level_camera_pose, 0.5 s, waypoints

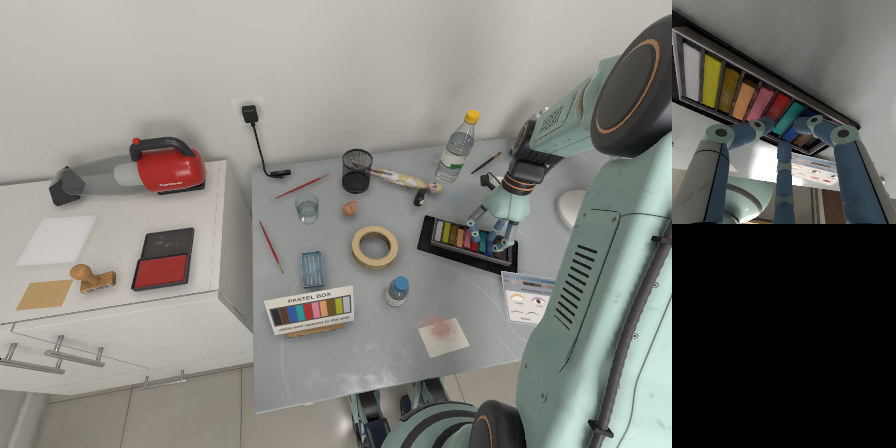R 369 602 361, -7 96 -28, 94 -3 -33, 27, tips 0 -22 146, 18 11 146, -18 11 146. Base. Head -10 56. Camera 635, 0 83 56, 100 0 0
R592651340493596472594497467027t500500500i500500500m500500500 B500500500 E500500

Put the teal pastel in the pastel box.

R592647341493596472595498469020t500504500i498498501m503497500
